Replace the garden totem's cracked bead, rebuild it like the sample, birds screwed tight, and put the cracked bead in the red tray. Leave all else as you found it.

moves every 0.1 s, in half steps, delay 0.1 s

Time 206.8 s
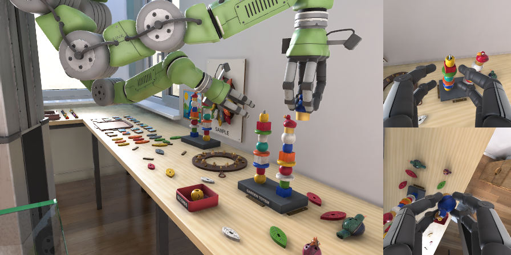C513 R558523401500600500434500425017t519485644i518518645m482513644r482483645e485484407 L539537476583550523527500404042t518529646i518471647m482471646r482529646e424528501

R498496603502530501500i501482493m501494498r501515494e505500547 L449492521501532498500
R497496604500530500500i501482493m501494498r501515494 L448488520500532500500
R498496603500528500500i501482493m501494498r501515494 L449490519500528500500
R498496603501528498500i501482493m501494498r501514494 L457492517500520500500
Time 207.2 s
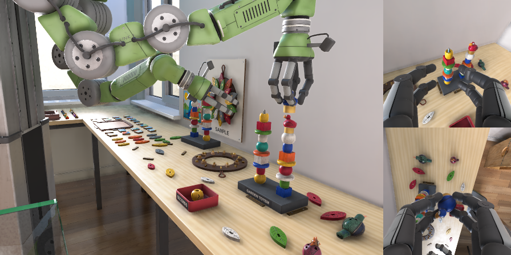C513 R559522423500600499419499442017t518485644i518518645m482513644r482483645e486485417 L528535480587550503503500400042t518529646i518471647m482471646r482529646e408528511

R499496601501530498500i501482492m501494497r501514494 L472494513500512500500
R499498601500530500500 L488496504500506500500
R502496600500528500500
R501496602503526499500i501483493m501494498r501515494 L498500499
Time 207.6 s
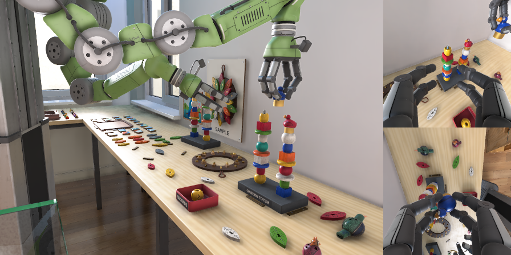C513 R559522446500600499408499461017t518485644i518518645m482512644r482483645e489485429 L525534481587550498497500400042t518529646i518471647m482471646r482529646e404528512

R499496601503524499500
R498496600501522498500
R497500597501520498500 Le497486501
R498508593501518498500
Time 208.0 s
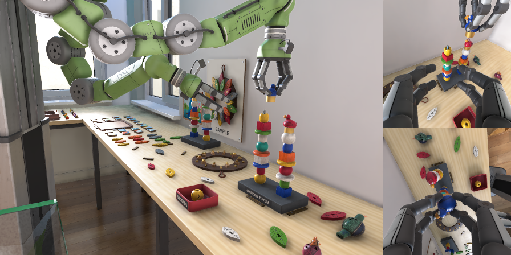C513 R560522469499600500402499478017t518485644i518518645m482512644r482483645e492484441 L525534481587550498498500400042t518529646i518471647m482471646r482529646e403527513

R497516575501512498500
R499522545 L498500499
R499520519
hold
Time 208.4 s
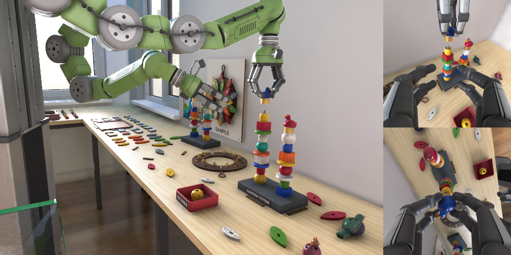C513 R560527481500600500401500483017t518485644i518518645m482512644r482483645e493484447 L525534482587550498498500400042t518529646i518471647m482471646r482529646e403526513

hold
R496498495
hold
hold
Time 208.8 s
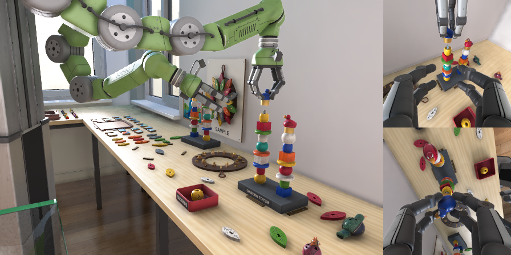C513 R560527481500600500401500483017t518485644i518518645m482512644r482483645e493485447 L525534481587550498498500400042t518529646i518471647m482471646r482529646e403526513

hold
R499498494 L499500497
L498500496
R496498495
hold
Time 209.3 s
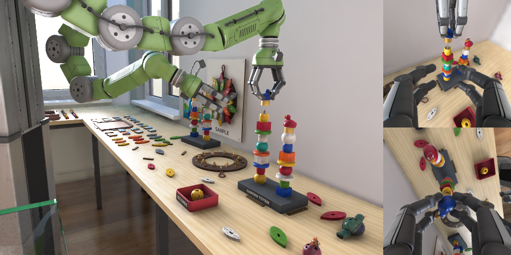C513 R560527480500600500401500483017t518485644i518518645m482512644r482483645e493485447 L525535481587550498498500400042t518529646i518471647m482471646r482529646e403526513

hold
R497506498
R495516497500504500500
R495516497500516500500
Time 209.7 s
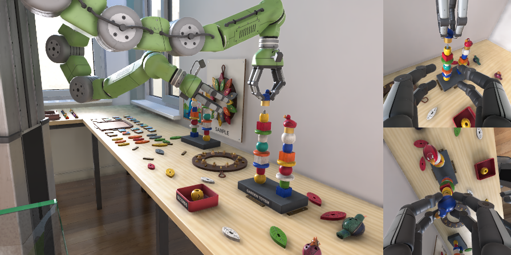C513 R560528480500600500401500483017t518485644i518518645m482512644r482483645e493486447 L525535481587550498498500400042t518529646i518471647m482471646r482529646e403526513

R497510498500528500500
R496506499500536500500
R496502499500538500500
R497502498500538500500
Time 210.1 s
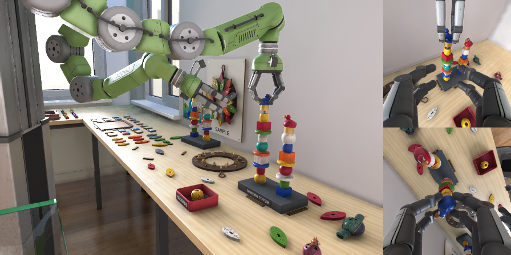C513 R559531480500600500400500506017t518485644i518518645m482512644r482483645e492488447 L525535481587550498498500400042t518529646i518471647m482471646r482529646e403526513

R497502498500538500500
R497502498500538500500
R498502499500536500500
R498502499500536500500
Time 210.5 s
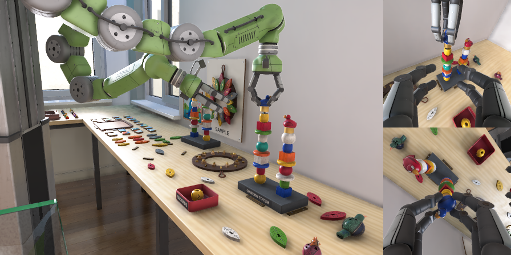C513 R560532480500600500406500534017t518485644i518518645m482512644r482483645e493489447 L525535481587550498498500400042t518529646i518471647m482471646r482529646e403526513

R499502497500534500500
R499500497501522498500
hold
hold
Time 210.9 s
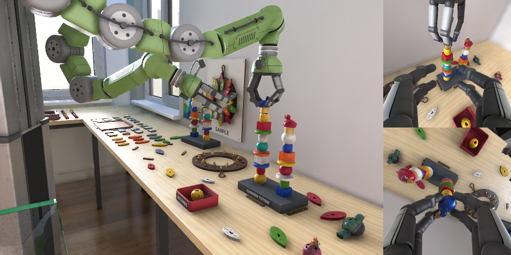C513 R560533480500600501415500553017t518485644i518518646m482513644r482484644e493490447 L524534481587550498498500400042t518529646i518471647m482471646r482529646e403526513

R499498497499542502500
R499498497499586502500
R498498496500602500500
R498498496500604500500
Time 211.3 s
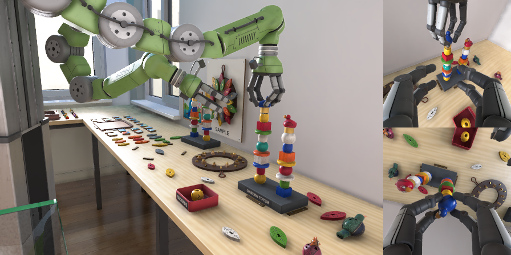C513 R560533480500600500436500577017t518485644i518519646m482513644r482484644e493489447 L525535481587550498498500400042t518529646i518471647m482471646r482529646e403526513

R498498496500606500500i501482493m501493498r501513495
R498498496500604500500
R498498496500604500500
R496498495500604500500
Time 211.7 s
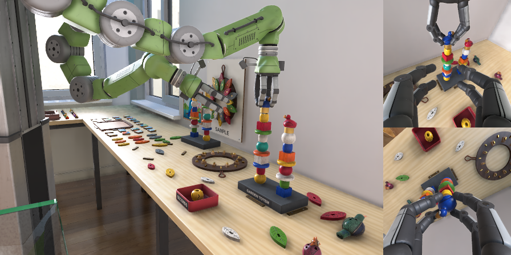C513 R560533481500600500509500600017t518485644i518518646m482513644r482484644e493490447 L525535481587550498498500400042t518529646i518471647m482471646r482529646e403526513

R496498495500604500500
R495498497502604501500
R495498497503604499500
R495498497501604498500
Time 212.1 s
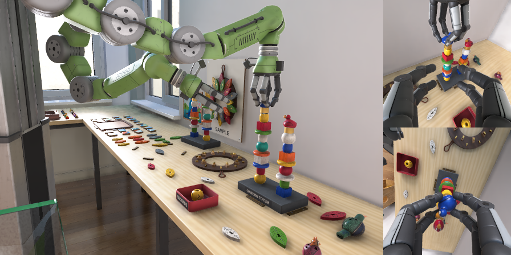C513 R560533480500600500577500563017t518485644i518519646m482513644r482484644e493490447 L525535481587550498498500400042t518529646i518471647m482471646r482529646e403526513

R495498497500604500500
R495500497502600501500t500504498i500486495m500495498r500510497
R494500498502578501500t500501499i500495498m500498499r500503499
R494498498500550500500t500499500i500501500m500501500r500499500
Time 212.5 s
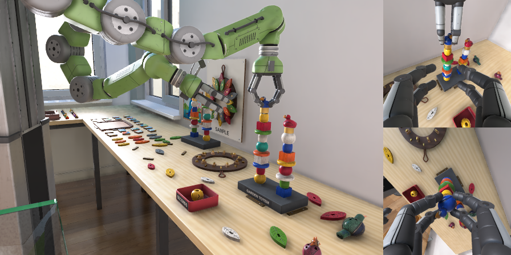C513 R560533480500600500599500483017t519485644i518519646m482513644r482484645e493490447 L525535481587550498497500400042t518529646i518471647m482471646r482529646e403526513

R494500498500524500500t500499500i500501500m500501500r500499500
R496500499501508498500t500498500i500501500m500502500r500498500
Rt500497500i500502500m500502500r500497500
Rt500493501i500505500m500509501r500493501
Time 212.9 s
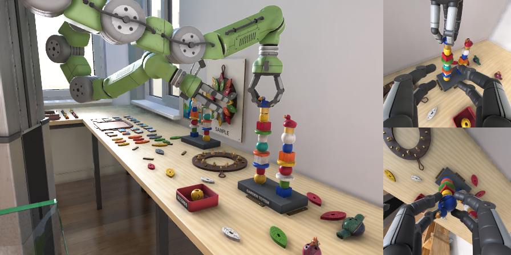C513 R560533480500600500594500467021t519484644i518521646m482515644r482483644e493491447 L525535481587550498497500400042t518529646i518471647m482471646r482529646e403526513

Rt500490502i500508500m500514502r500488502
Ri500509500m500516502
Rt500495501i500505500m500508501r500495501
R497498498500496500500i500501500m500502500
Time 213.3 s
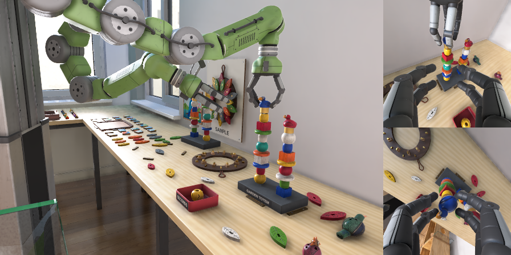C513 R560533480500600500594500467039t519474646i518529646m482528646r482472646e493491447 L525535481587550498498500400042t518529646i518471647m482471646r482529646e403526513

R495496497500460500500i500498500m500499500
R495496497500418500500t500499500
R497498498500400500500
R497498498500396500500
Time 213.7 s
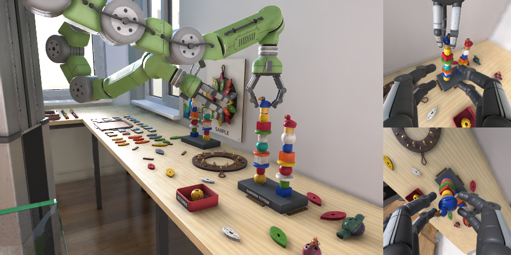C513 R560533480500600500600500508040t519472646i518528646m482529646r482472646e493491447 L525534481587550498498500400042t518529646i518471647m482471646r482529646e403526513

R497498498500394500500 L498500499
R497498498500394500500
R497498498500394500500
R498498496500396500500
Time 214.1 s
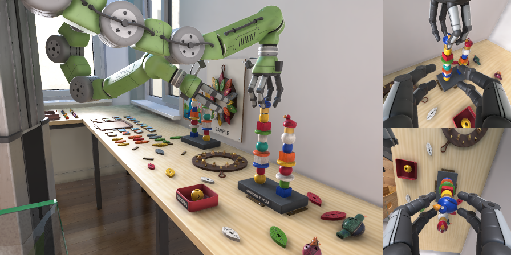C513 R560533480500600500564500577040t519472646i518528646m482529646r482472646e493491447 L525535481587550498498500400042t518529646i518471647m482471646r482529646e403526513

R498496496500396500500
R497496498500394500500
R496498499500396500500e502500501 Le503498499
R496498499500396500500
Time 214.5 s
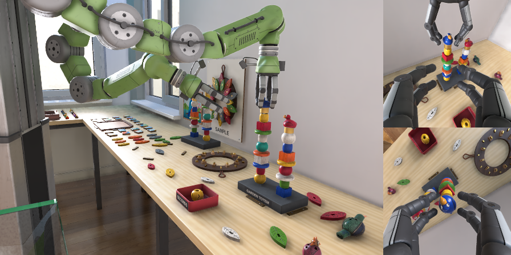C513 R560533480500600500489500599040t519472646i518528646m482529646r482472646e493490447 L525535481587550498498500400042t518529646i518471647m482471646r482529646e403526513

R497498498498394499500
R497498498498394499500
R497498498500396500500
R497498498500396500500
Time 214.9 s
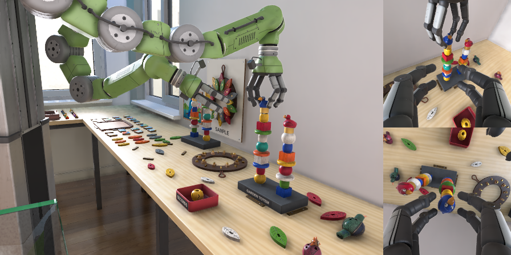C513 R560533480500600500421500561040t519472646i518528646m482529646r482472646e492489447 L525535481587550498498500400042t518529646i518471647m482471646r482529646e403526513

R497498498500394500500
R497498498500394500500
R497498498500396500500
R497498498500396500500
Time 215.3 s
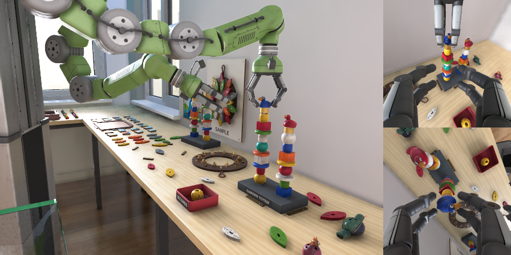C513 R560533480500600500401500486040t519472646i518528646m482529646r482472646e492487447 L525535481587550498498500400042t518529646i518471647m482471646r482529646e403526513

R498496499500394500500
R497496498500396500500
R497498498501396498500
R497500498500396500500
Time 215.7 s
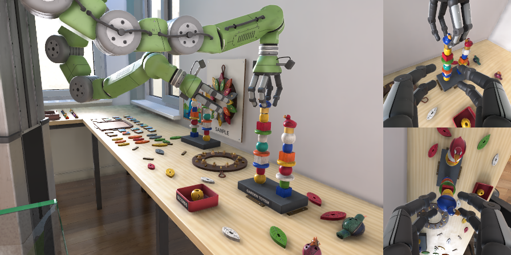C513 R560533480500600500434500425040t519472646i518528646m482529646r482472646e492484447 L525535481587550498498500400042t518529646i518471647m482471646r482529646e403526513

R497498498500394500500
R498496499500394500500
R497498498500396500500
R497496498500396500500t500501500i500499500m500499500r500502500
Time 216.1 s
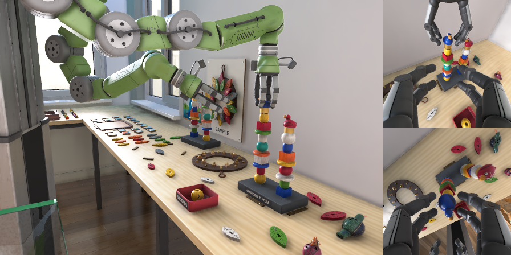C513 R560533480500600500518500402040t519472646i518528646m482529646r482472646e491480446 L525535481587550498498500400042t518529646i518471647m482471646r482529646e403526513

R497498498500396500500t500507500i500493500m500493500r500507500
R498498499500400500500t500511500i500489500m500489500r500511500
R497498498500436500500t500511500i500489500m500489500r500511500
R497498498500476500500t500501500i500498500m500499500r500502500
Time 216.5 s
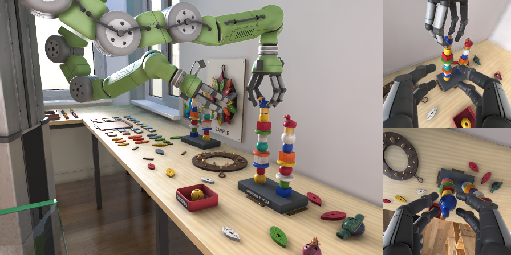C513 R560533480500600499576500435028t519478646i518523646m482523646r482477646e491476446 L525535481587550498498500400042t518529646i518471647m482471646r482529646e403526513

Rt500501499i500493497m500496498r500505498
Rt500505497i500487495m500491496r500511495
Rt500511496i500481493m500484494r500517493
Ri500482493m500488495
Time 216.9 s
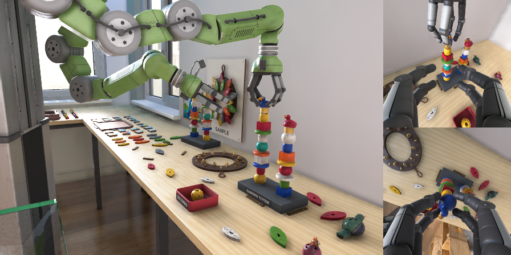C513 R560533480500600499582500443021t519483645i518520646m482516644r482483645e491475446 L525535481587550498498500400042t518529646i518471647m482471646r482529646e403526513

R496496499t500506497i500482493
Rt500503498i500485494m500495498r500511495
Rt499502499i500487495m500497499r500509496
Rt499504499i500485495m500495499r500511496
Rt500506498i500483494m500493497r500513495
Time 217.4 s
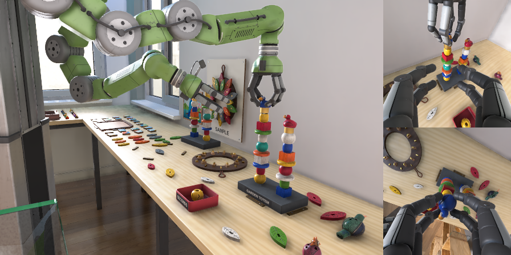C513 R560533480500600499582500443018t518485644i518520646m482513644r482484645e491475446 L525535481587550498498500400042t518529646i518471647m482471646r482529646e403526513

Ri500482493m500491496r500514494
R496496499501520498500e503514499 Le503498499
R496496499501560498500m500492497
R496496499500590500500
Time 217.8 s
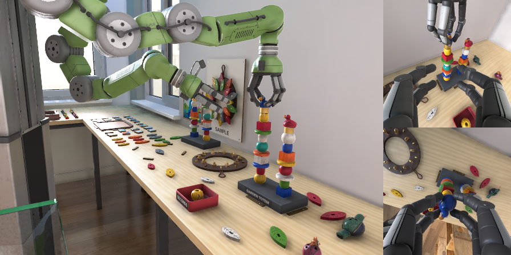C513 R560533480500600500575500433018t519486644i518519646m482513643r482484645e490477446 L525535481587550498497500400042t518529646i518471647m482471646r482529646e403526513

R496496499500602500500r500513495
R496496499500604500500
R496496499501602498500
R496496499501602498500
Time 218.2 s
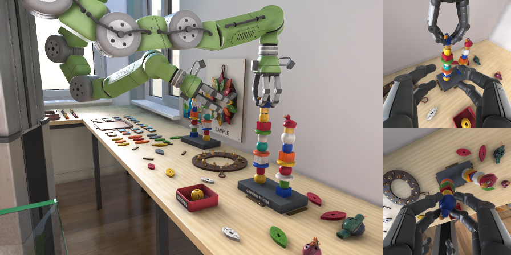C513 R560533480500600500508500400018t519486644i518519646m482513644r482484645e491481446 L525535481587550498498500400042t518529646i518471647m482471646r482529646e403526513

R496496499500604500500
R496496499500602500500
R496496499500602500500
R496496499500602500500
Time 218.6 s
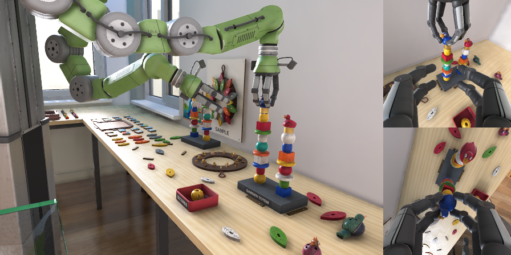C513 R560533480500600500436500423018t519485645i518519646m482513644r482484645e491485446 L525535481587550498498500400042t518529646i518471647m482471646r482529646e403526513

R497496501500602500500
R497496501500602500500
R497496498498602499500
R497496498498602499500
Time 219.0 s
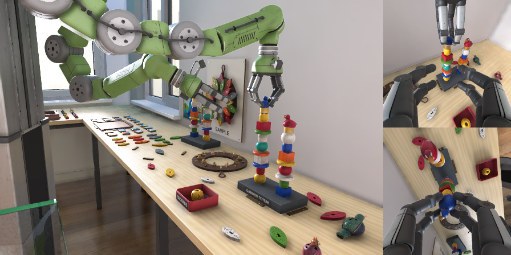C513 R560533480500600500400500491017t519485645i518519646m482512644r482484645e492488447 L525535481587550498498500400042t518529646i518471647m482471646r482529646e403526513

R497496498500604500500
R497496498500604500500
R497496498500602500500
R497496498500602500500
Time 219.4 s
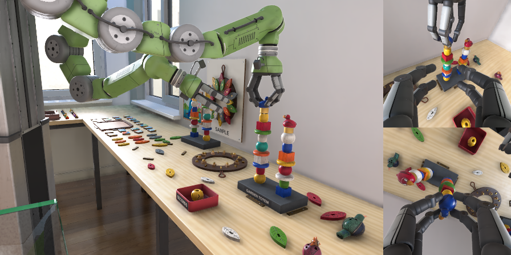C513 R560533480500600500430500571017t519485645i518519646m482512644r482484645e493490447 L525535481587550498498500400042t518529646i518471647m482471646r482529646e403526513

R497496498500602500500
R498496496500602500500
R498496496500602500500
R497496498501604498500
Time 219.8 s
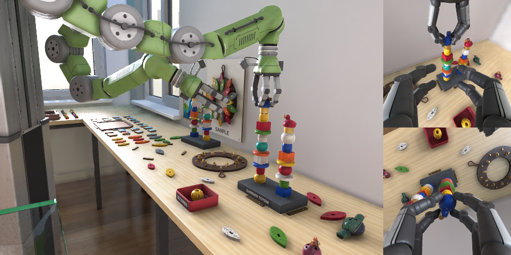C513 R560533481500600500490500599017t519485645i518519646m482512644r482484645e493490447 L525535481587550498498500400042t518529646i518471647m482471646r482529646e403526513

R497496498501604498500
R496496495500602500500m500493497
R496496495500602500500
R497496498500602500500
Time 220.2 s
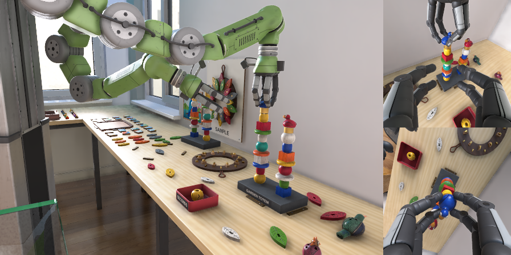C513 R560533480500600500570500571017t519485645i518519646m482512644r482484645e493491447 L525535481587550498498500400042t518529646i518471647m482471646r482529646e403526513

R497496498500602500500
R495496497501602498500
R495496497501604498500
R495496497500592500500t500504499i500490497m500496499r500507498
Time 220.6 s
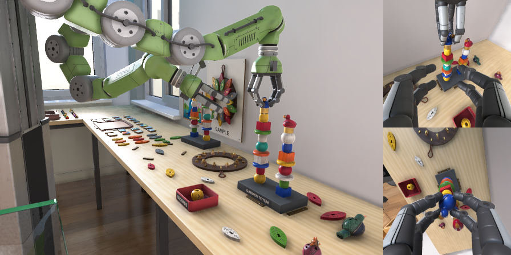C513 R560533480500600500599500511017t519485645i518519646m482512644r482484645e493491447 L525535481587550498498500400042t518529646i518471647m482471646r482529646e403526513

R495496497500566500500t500501500i500499500m500499500r500501500
R495496497501540498500t500499500i500501500m500501500r500499500
R497498498501518498500t500498500i500501500m500501500r500499500
R497498498t500498500i500501500m500502500r500498500
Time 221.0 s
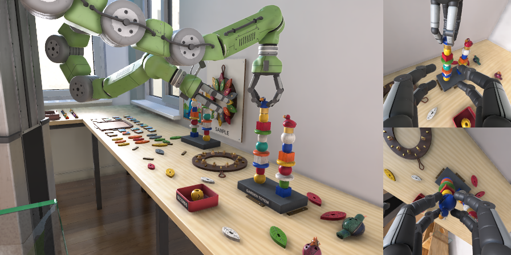C513 R560533480501600500595499468021t519484645i518521646m482514644r482483645e493492447 L525535481587550498498500400042t518529646i518471647m482471646r482529646e403526513

Rt500497500i500502500m500503500r500497500
Rt500492501i500508500m500510501r500491501
Rt500491501i500509500m500511502r500490501
Ri500505500m500509502r500493501
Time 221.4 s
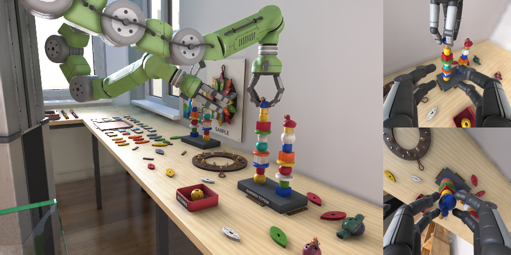C513 R560533480501600500594499467035t519476646i518527646m482522645r482475646e493492447 L525535481587550498498500400042t518529646i518471647m482471646r482529646e403526513

Rt499496500i500501500m500506501
R497498498500490500500t499498500
R497498498500450500500
R497498498500412500500
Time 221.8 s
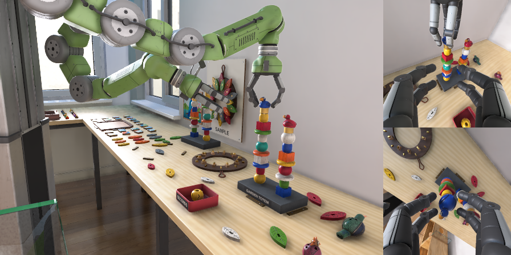C513 R560533480500600500597500475040t518473646i518529646m482527646r482473646e493492447 L525535481587550498498500400042t518529646i518471647m482471646r482529646e403526513

R495500497500398500500
R497498498500396500500
R497498498499396502500
R497498498499394502500
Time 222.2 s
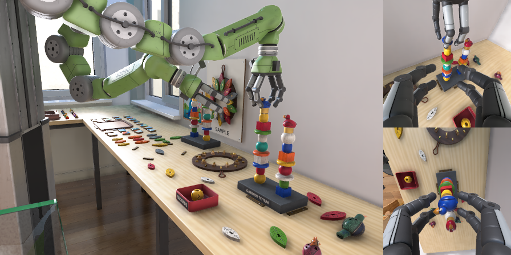C513 R560533480500600500587500549040t518472646i518528646m482528646r482473646e493492447 L525535481587550498498500400042t518529646i518471647m482471646r482529646e403526513

R497498498500394500500
R497498498500396500500
R497498498500396500500
R497498498500394500500
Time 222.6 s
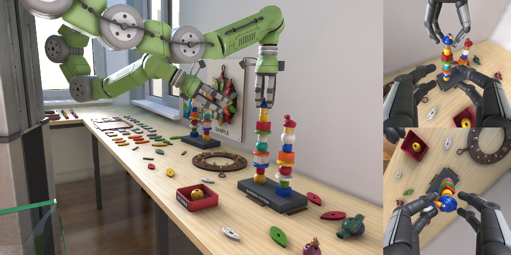C513 R560533480500600500515500599040t518472646i518528646m482528646r482473646e493490447 L525535481587550498498500400042t518529646i518471647m482471646r482529646e403526513

R495498497500394500500
R497496498500394500500
R497498498500396500500
R497498498500396500500
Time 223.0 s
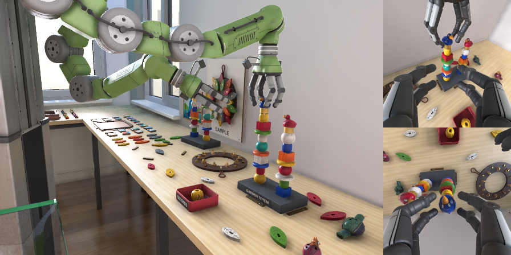C513 R560533480500600500439500579040t518472646i518528646m482528646r482473646e492489447 L525535481587550498498500400042t518529646i518471647m482471646r482529646e403526513

R497498498500394500500
R497498498500394500500
R497498498500396500500
R497498498500396500500
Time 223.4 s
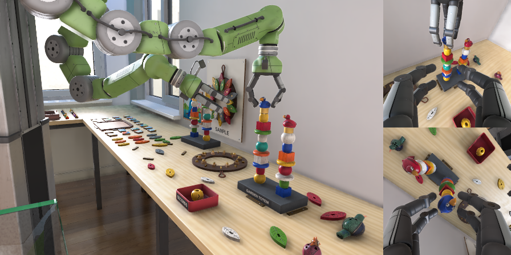C513 R560533480500600500401500511040t518472646i518528646m482528646r482473646e492486447 L525535481587550498498500400042t518529646i518471647m482471646r482529646e403526513

R497498498500396500500
R496498499500396500500
R498498499500394500500
R498498499501394498500
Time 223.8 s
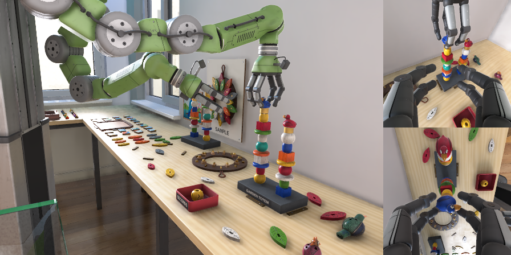C513 R560533480500600500423499436040t518472646i518528646m482528646r482473646e492483447 L525535481587550498498500400042t518529646i518471647m482471646r482529646e403526513

R497498498501396498500
R497500498500396500500
R497498498500396500500
R497498498500396500500
